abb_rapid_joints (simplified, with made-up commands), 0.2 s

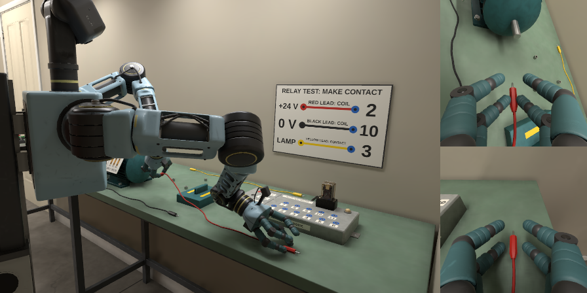R joints 91 32 -129 98 -136 106 57, 502 -346 33, 31 -86 -41, -94 -34 0, 24, tips 19 -20 131, 19 20 131, -19 20 131, -19 -20 131. L joints 120 13 -128 127 -91 98 119, 371 191 115, 31 69 -66, 88 7 48, 24, tips 19 20 131, 19 -20 131, -19 -11 132, -19 12 132. Torso joints 683. Base. Camera -51 -819 413, 56 81 -19, 82 -57 2
T_ROB_R: MoveAbsJ [90.7,32.2,-129.3,98.0,-135.7,105.7,56.9], v10, fine, tool0;
T_ROB_R: g_MoveTo 24.0;
T_ROB_R: Set_thumb [18.6,-19.8,131.1];
T_ROB_R: Set_index [18.6,20.4,131.0];
T_ROB_R: Set_middle [-18.6,20.4,131.2];
T_ROB_R: Set_ring [-18.6,-20.4,131.4];
T_ROB_L: MoveAbsJ [120.3,13.2,-127.8,127.0,-91.0,97.6,119.0], v10, fine, tool0;
T_ROB_L: g_MoveTo 23.7;
T_ROB_L: Set_thumb [18.6,20.2,131.1];
T_ROB_L: Set_index [18.6,-19.7,131.1];
T_ROB_L: Set_middle [-18.6,-11.4,131.8];
T_ROB_L: Set_ring [-18.6,11.5,132.1];
Set_torso [683.4];
Set_base [0.0,0.0,0.0];

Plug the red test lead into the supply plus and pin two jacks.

T_ROB_R: MoveAbsJ [90.5,32.2,-129.4,97.9,-135.9,105.4,57.0], v20, fine, tool0;
T_ROB_R: g_MoveTo 24.1;
T_ROB_R: Set_thumb [18.6,-19.7,131.1];
T_ROB_R: Set_index [18.6,19.8,131.0];
T_ROB_R: Set_middle [-18.6,21.1,131.4];
T_ROB_R: Set_ring [-18.6,-20.4,131.6];
T_ROB_L: g_MoveTo 23.4;
T_ROB_L: Set_thumb [18.6,19.8,131.5];
T_ROB_L: Set_index [18.6,-19.7,131.4];
T_ROB_L: Set_middle [-18.6,3.1,126.4];
T_ROB_L: Set_ring [-18.6,-3.9,125.9];
Set_base [0.0,-0.1,0.0];
